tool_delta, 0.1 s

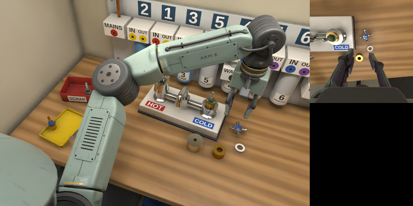R 250 540 496, 0 100 0, 89 0 -45, 42. Camera 689, 1 72 69, 100 -1 0

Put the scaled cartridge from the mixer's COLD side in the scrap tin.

R522456479500500499500
